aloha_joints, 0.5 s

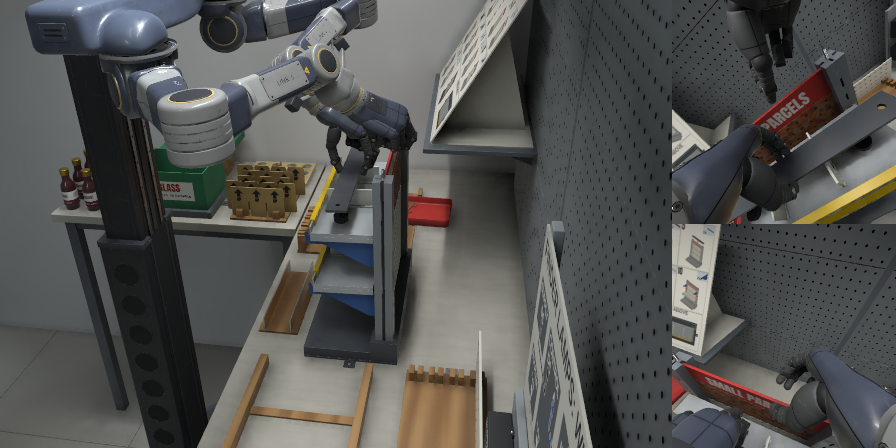R joints 48 94 -89 115 63 -54 87, 484 -51 415, 1 47 -88, 100 0 1, 26, tips 15 26 124, 24 67 125, 6 67 125, -10 40 67, -21 39 60. L joints 13 95 -102 118 52 -89 109, 399 3 334, 3 1 -100, -100 0 -3, 35, tips 15 -23 124, 24 -73 125, 7 -73 125, -10 -43 56, -22 -42 51. Torso joints 832. Base. Camera 617 -1228 912, -18 85 -50, 98 18 -4
[0.228, 1.657, -1.776, 2.053, 0.900, -1.552, 1.897, 0.36, 0.015, -0.023, 0.124, 0.024, -0.073, 0.125, 0.007, -0.073, 0.125, -0.010, -0.043, 0.056, -0.022, -0.042, 0.051, 0.832, 1.642, -1.546, 2.003, 1.106, -0.941, 1.514, 0.27, 0.015, 0.026, 0.124, 0.024, 0.067, 0.125, 0.006, 0.067, 0.125, -0.010, 0.040, 0.067, -0.021, 0.039, 0.060, 0.832, 0.000, 0.000, 0.000]

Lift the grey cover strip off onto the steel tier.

[0.226, 1.624, -1.810, 2.055, 0.853, -1.546, 1.930, 0.21, 0.017, -0.043, 0.119, 0.023, -0.062, 0.123, 0.006, -0.064, 0.122, -0.010, -0.043, 0.056, -0.021, -0.041, 0.051, 0.833, 1.554, -1.646, 2.005, 0.962, -0.897, 1.552, 0.27, 0.015, 0.026, 0.124, 0.024, 0.067, 0.125, 0.006, 0.067, 0.126, -0.010, 0.040, 0.067, -0.021, 0.039, 0.060, 0.830, 0.000, 0.000, 0.000]
